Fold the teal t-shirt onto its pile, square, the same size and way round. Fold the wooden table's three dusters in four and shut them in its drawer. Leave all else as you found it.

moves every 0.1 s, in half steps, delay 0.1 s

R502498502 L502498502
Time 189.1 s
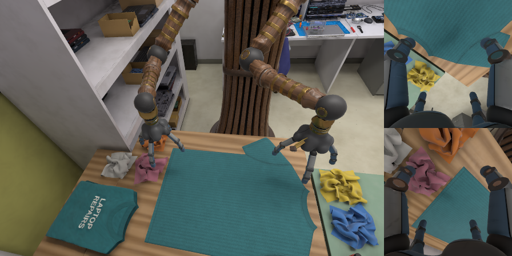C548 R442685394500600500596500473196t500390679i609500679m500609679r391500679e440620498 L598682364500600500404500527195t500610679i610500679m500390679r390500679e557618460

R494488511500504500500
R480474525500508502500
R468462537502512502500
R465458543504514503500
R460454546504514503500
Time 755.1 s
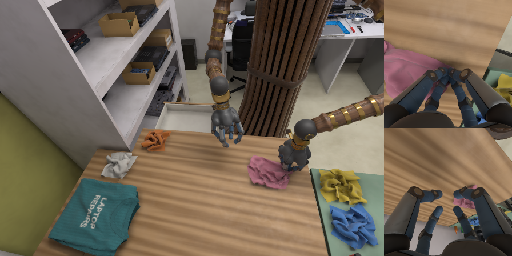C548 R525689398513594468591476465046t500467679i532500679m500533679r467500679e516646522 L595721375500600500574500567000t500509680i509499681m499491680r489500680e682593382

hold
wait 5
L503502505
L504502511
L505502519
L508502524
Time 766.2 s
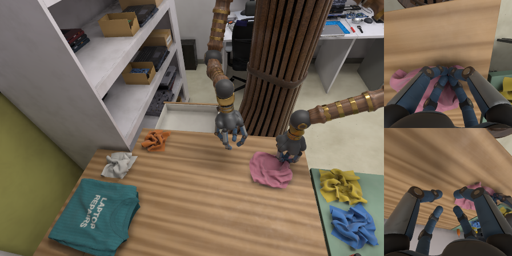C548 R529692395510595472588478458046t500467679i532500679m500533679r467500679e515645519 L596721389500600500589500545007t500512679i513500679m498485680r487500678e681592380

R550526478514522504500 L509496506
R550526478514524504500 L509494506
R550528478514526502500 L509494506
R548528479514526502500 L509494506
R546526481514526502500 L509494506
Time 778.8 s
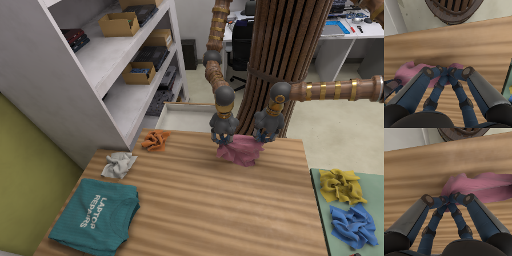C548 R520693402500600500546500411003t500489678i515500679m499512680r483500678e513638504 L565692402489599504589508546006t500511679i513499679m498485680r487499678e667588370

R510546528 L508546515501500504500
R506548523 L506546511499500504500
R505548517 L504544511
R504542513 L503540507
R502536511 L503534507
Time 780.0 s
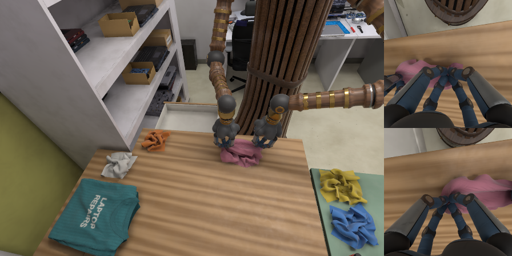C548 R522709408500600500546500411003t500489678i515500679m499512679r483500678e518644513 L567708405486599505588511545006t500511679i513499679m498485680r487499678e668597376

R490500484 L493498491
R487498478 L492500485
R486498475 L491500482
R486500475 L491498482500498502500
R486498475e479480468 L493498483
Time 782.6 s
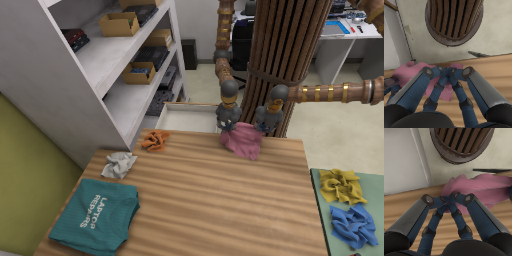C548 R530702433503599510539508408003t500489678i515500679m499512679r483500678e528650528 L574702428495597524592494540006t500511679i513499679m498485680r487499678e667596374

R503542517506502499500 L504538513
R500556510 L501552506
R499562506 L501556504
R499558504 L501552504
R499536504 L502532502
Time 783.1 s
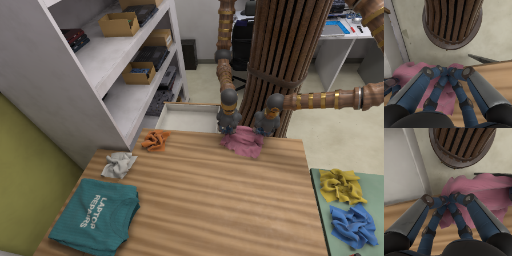C548 R531716437505599514538511408003t500489678i515500679m499512679r483500678e531651531 L575715430497596527592492538006t500511679i513499679m498485680r487499678e664601376

hold
hold
hold
hold
hold
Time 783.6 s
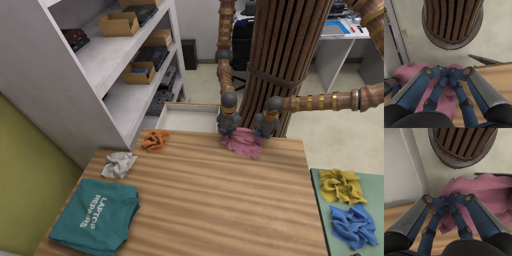C548 R531719437504599514538511408003t500489678i515500679m499512679r483500678e531651531 L575718431497596527592492538006t500511679i513499679m498485680r487499678e663603377

hold
R496500489496498501500 L499502492496496501500
R491502478493498503500 L495504481493494503500
R489502470491496503500 L494504475491494505500
R487502466491496503500 L493504468489492506500
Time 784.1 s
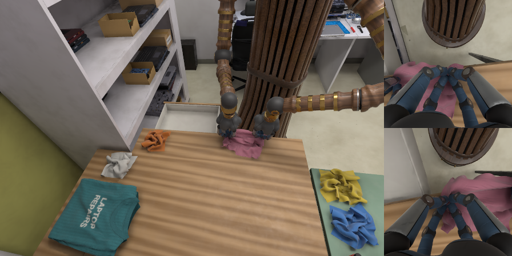C548 R529720433503599511539509408003t500489678i515500679m499512679r483500678e531651530 L574718428495597524591495541006t500511679i513499679m498485680r487499678e664604378

R486500463491496503500 L491502466489490506500
R484500459489496502500 L490502464487490506500
R485498457492496501500 L490502464487494506500
R485498457494496501500 L488500462489498504500
R483498457494496501500 L488498460491498503500
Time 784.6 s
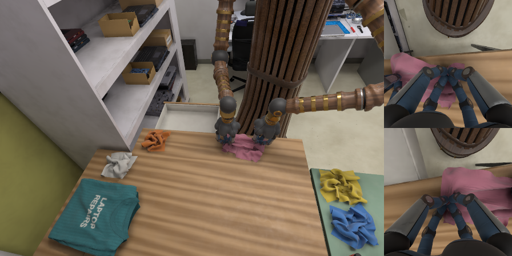C548 R526720421501600504542503409003t500489678i515500679m499512679r483500678e525648524 L571719418488598513588504547006t500511679i513499679m498485680r487499678e668604381

R484498459494498501500 L488498460491498503500
R486496461496498501500 L488498462491500503500
R486496463496496501500 L489498466491500503500
R487496466496496501500 L491498468492500501500
R490498474496498501500 L492498472494500501500
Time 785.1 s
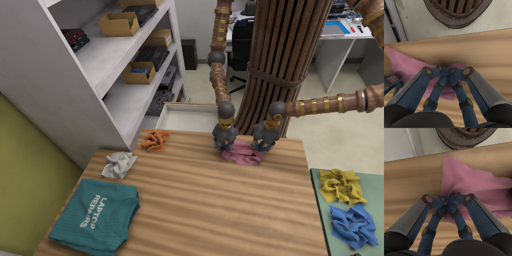C548 R522720410500600501545501411003t500490678i515500679m499512679r483500678e520645515 L567719407486599507588510547006t500511679i513499679m498485680r487499678e667603379

R492496487 L495498483
hold
hold
R500498502
Ri475500485m501476484r522500487
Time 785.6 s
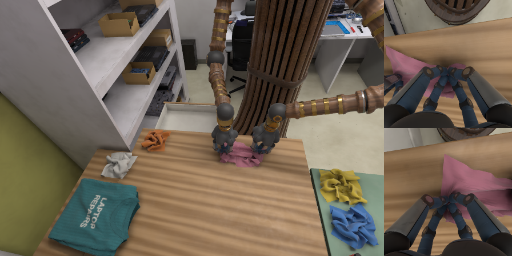C548 R521720407500600499546500411003t500490678i515500679m499512679r483500678e518643512 L566719404485599505588511546006t500511679i513499679m498485680r487499678e666603379

R500502500t500506494i485500490m501486490r513500491
R498504500t500490499i503500497m501506497r497500498
Rt500481500i516500499m501519499r486500500
R499498504t500478502i518500501m501522501r483500502
Rt500486502i517500502m500518502
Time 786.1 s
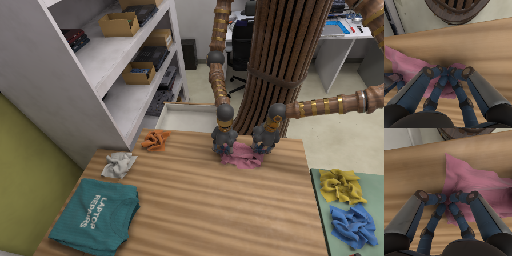C548 R520721407500600499545499411026t500476678i523500677m500522677r476500677e518643512 L566719404485599505588511546006t500511679i513499679m498485680r487500678e666603379

Rt500495501i507500501m500508501r494500501
Rm500502500
Ri499500500
R502496502
R503476507
R504458515
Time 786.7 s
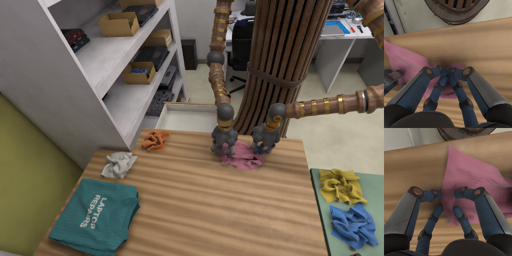C548 R521720407500600499546500411047t500467679i533500679m500533678r467500679e518643512 L566719404485599505588511546006t500511679i513499679m498485680r487500678e666603379

R506462523500502500500
R513476532502508500500
R522486542502512500500
R531492549500512500500
R534494552500510500500
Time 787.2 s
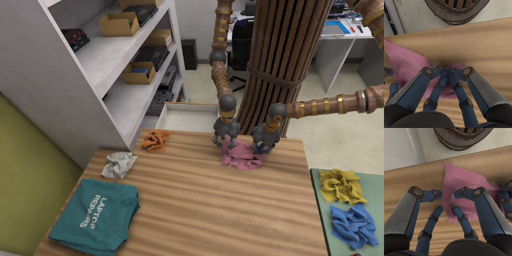C548 R525712415500600499540500408047t500467679i533500679m500533678r467500679e522646519 L566719404485599505588511546006t500511679i513499679m498485680r487500678e666603379

R533496548502510500500
R522500530
R506500511 L500498502
hold
hold
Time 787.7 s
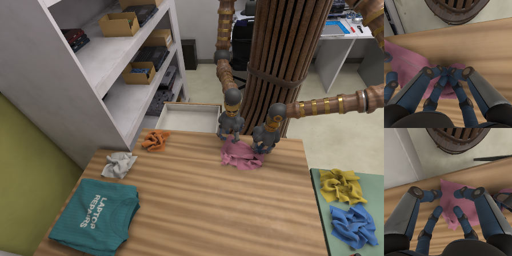C548 R530712423500600500535500406047t500467679i533500679m500533678r467500679e529650527 L566719404485599505588511546006t500511679i513499679m498485680r487500678e666603379

R507502509500508500500
R514506516500516500500
R514516516500522500500
R510524512500522500500
R505534509498516498500
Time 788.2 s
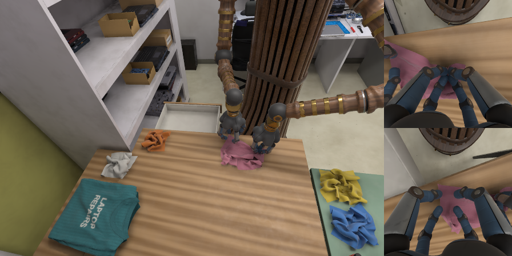C548 R533715425500600500522500402047t500467679i533500679m500533678r467500679e531650529 L566719404485599505588511546006t500511679i513499679m498485680r487500678e666603379

R501538506
R499524504500502500500
hold
hold
hold
hold
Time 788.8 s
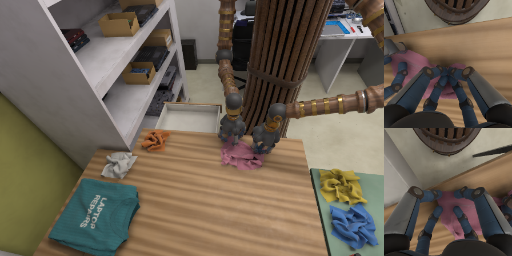C548 R533721426500600500517500401047t500467679i533500679m500533678r467500679e532651530 L566719404485599505588511546006t500511679i513499679m498485680r487500678e666603379

R500500502
R500504502
R500506502
R500506502
hold
hold
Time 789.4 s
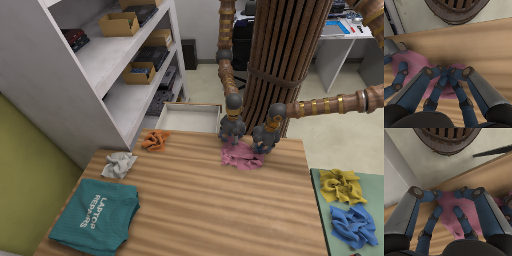C548 R533721426500600501517500401046t500468679i533500679m500533678r467500678e532651530 L566719404485599505588511546006t500511679i513499679m498485680r487500678e666603379

hold
Rm500500501r500501501
hold
Ri500499500
Rm499500501
hold
Rm499499500
Rt500505500i495500500m499495500r505501500
hold
Rt500505500m500495500r505500500
R501504504t500505500i495500500m500495500r505500500
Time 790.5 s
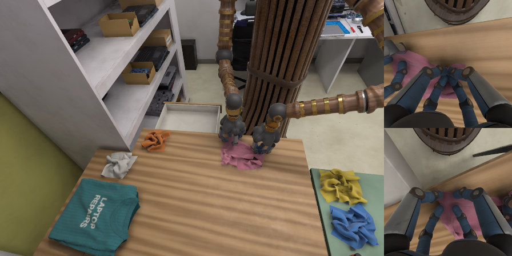C548 R533721426500600500517500401038t500471679i530500679m500528679r472500679e532651530 L566719404485599505588511546006t500511679i513499679m498485680r487500678e666603379

Rt500504500m500495500r504500500
Rt500504500i496500500m500495500r504500500
R502506502t500504500i496500500m500495500r504500500
Rt500504500i496500500m500495500r504500500
Rt500504500i496500500m500495500r504500500
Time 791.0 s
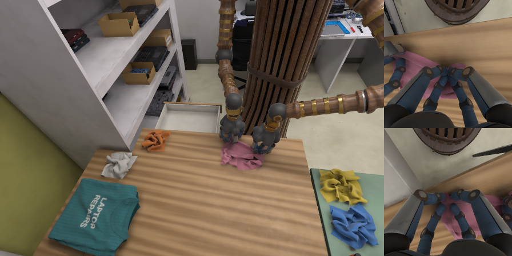C548 R533722426500600500517500401024t500478678i524500678m500521679r478500678e532651530 L566719404485599505588511546006t500511679i513499679m498485680r487500678e666603379

R499504504t500504500i496500500m500495500r504500500
Rt500504500i496500500m500495500r504500500
Rt500504500i496500500m500495500r504500500
R501506504t500504500i496500500m499495500r504500500
Rt500504500i496500500m499495500r505500500
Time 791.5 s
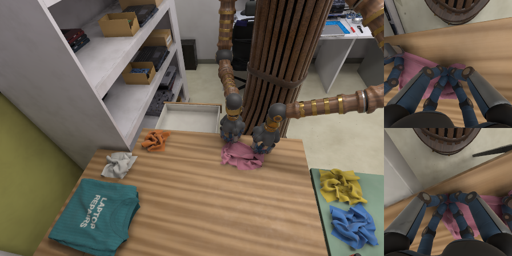C548 R533721425500600500517500401011t500484679i518500679m501515679r483500679e532651530 L566719404485599505588511546006t500511679i513499679m498485680r487499678e666603379

Rt500505500i495500500m499495500r505500500
Rt500505500i494500500m499499500r500500499
R501506504t500506499i498500499m499499499
Rt500507496i490500495m499489494r511500495
R499506504t500513491i480500488m500477487r523500489
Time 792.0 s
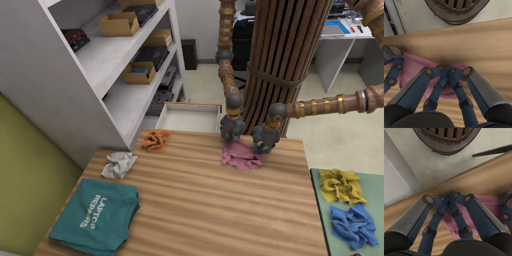C548 R533721425500600500517500401006t500488680i515500680m500513680r484500679e532651530 L566719404485599505588511546006t500511679i513499679m498485680r487499678e666603379

Rt500520487i470500480m500468479r532500481
Rt500519487i469500479m499467477r532501479
R499504504
hold
hold
R499506504
Rt500516490
hold
R499504504
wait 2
R499506504
hold
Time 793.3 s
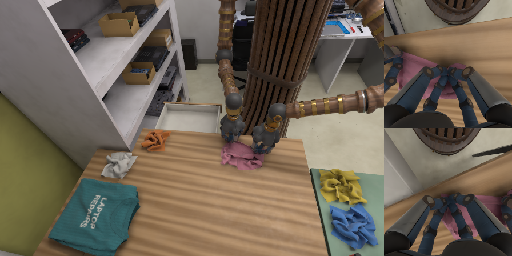C548 R533721425501600500517500401000t500494677i514500679m501512680r487499680e532651530 L566719404485599505588511546006t500511679i513499679m498485680r487499678e666603379

hold
R499504504
hold
hold
R499506504
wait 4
R492488497498496502500 L499480496494502497500
R484468489495494503500 L495462491491506494500
R476454484495492503500 L492450489491508494500
R472448483495490503500 L490446488489508492500
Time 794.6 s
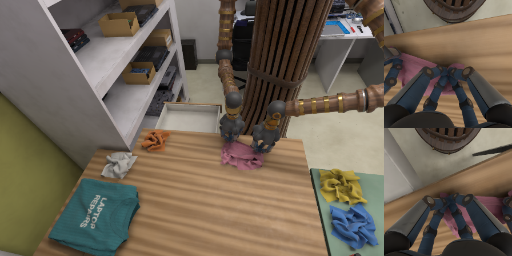C548 R532718424499600498520498402000t500495676i513499679m501512680r487499680e532651530 L566715403487599502589511544006t500511679i513499679m498485680r487499678e665601377

R472440483493490505500 L492440489487510490500
R472436485493488505500 L492436487487510492500
R469434489493488505500 L492434489485508494500
R467430491493490507500 L491432491483506495500e472470471
R464428494489494508500 L493430493482502499500
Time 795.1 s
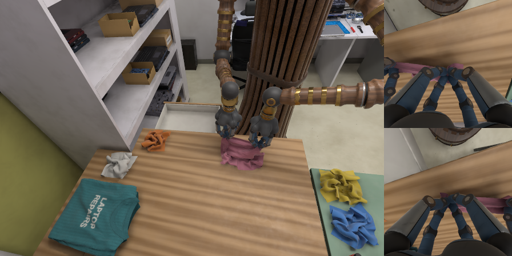C548 R525702418497600492530493405000t500495676i513500679m502512680r487499680e529650527 L562699399492599492593510534006t500511679i513497679m498485680r487499678e659594369

R464426498484496510500 L493430493481498503500
R465426501482498511500 L493430495481498505500
R467426501480500511500 L491430494479498507500
R474430500480498509500 L486432500481498507500i477502484
R476432500482498509500 L483436503483498507500m502529480
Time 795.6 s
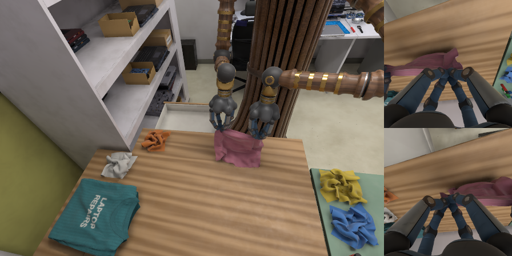C548 R516681416489597476535481408000t500495676i513499679m502512680r487499679e530651530 L559679396488596475593520532002t500510679i506498676m498488679r489498677e656589366

R477436502482500509500 L481440505483498507500i477502483e471496489
R479440505485500508500 L483446505483498505500e467496489
R483446507487498506500 L485450506485498506500e471500491
R485454508489498506500 L489458506489498504500e474502496
R491474505493500505500 L495476505493498503500e484500497
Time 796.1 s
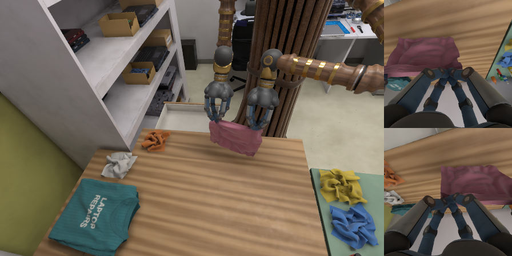C548 R510664416483591462539470413000t500495676i513499679m502512680r487499679e532651533 L554663396482590461591530529002t500510679i506498676m498488679r489498677e649588363

R497490504 Le492498499
L500500502498500500500
hold
hold
hold
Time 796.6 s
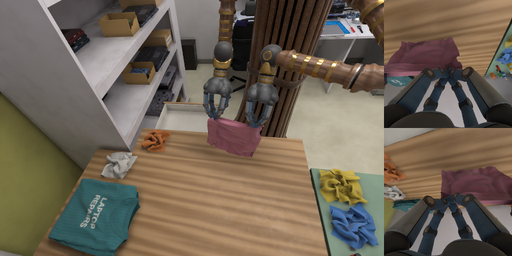C548 R509661416481589459539468414000t500495676i513499679m502512680r487499679e532652534 L553660397481589458590533529002t500510679i506498676m498488679r489498677e647588363

L502498502
hold
hold
hold
hold
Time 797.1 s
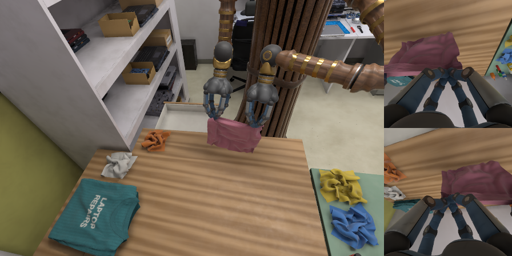C548 R509661416481589459539468414000t500495676i513499679m502512680r487499679e532652534 L553660397481589458590533529002t500510679i506498676m498488679r489498677e647588363

hold
hold
hold
hold
hold
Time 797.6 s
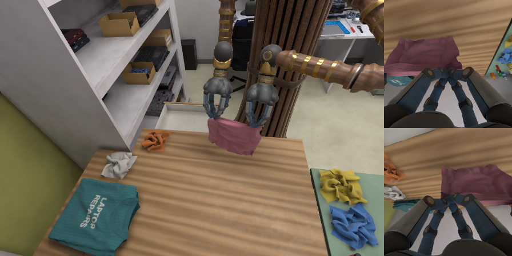C548 R509661416481589459539468414000t500495676i513499679m502512680r487499679e532652534 L553660397481589458590532529002t500510679i506498676m498488679r489498677e647588363

hold
hold
hold
hold
hold
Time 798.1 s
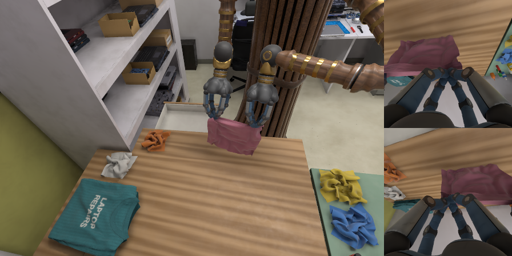C548 R509661416481589459539468414000t500495676i513499679m502512680r487499679e532652534 L553660397481589458590532529002t500510679i506498676m498488679r489498677e647588363

hold
hold
hold
hold
hold
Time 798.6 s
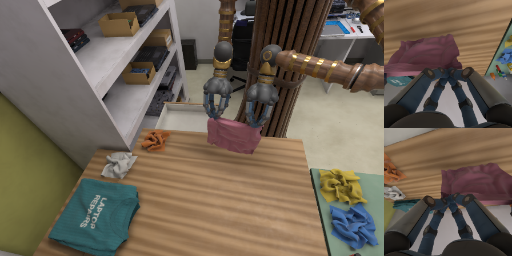C548 R509661416481589459539468414000t500495676i513499679m502512680r487499679e532652534 L553660397481589458590532529002t500510679i506498676m498488679r489498677e647588363

hold
hold
hold
hold
hold
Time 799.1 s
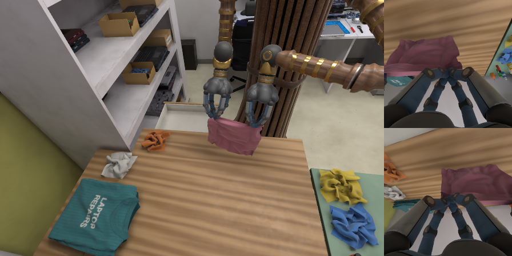C548 R509661416481589459539468414000t500495676i513499679m502512680r487499679e532652534 L553660397481589458590532529002t500510679i506498676m498488679r489498677e647588363

hold
hold
hold
hold
hold
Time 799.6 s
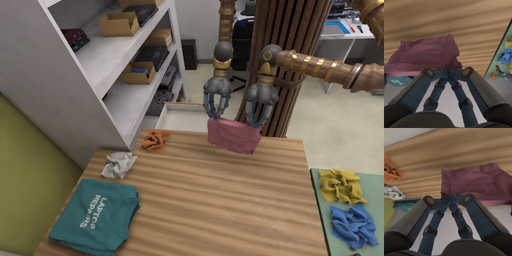C548 R509661416481589459539468414000t500495676i513499679m502512680r487499679e532652534 L553660397481589458590532529002t500510679i506498676m498488679r489498677e647588363

Re488498502
Re479498503
hold
Re480498501
Re473496502
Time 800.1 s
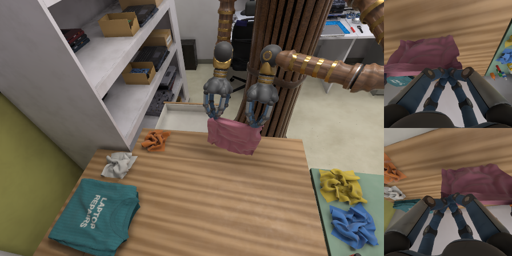C548 R509661416481589459539468414000t500495676i513499679m502512680r487499679e530651535 L553660397481589458590532529002t500510679i506498676m498488679r489498677e647588363

Re471498501
R500500502e471498501
Re467496501
Re463494502
R499498504e457492501
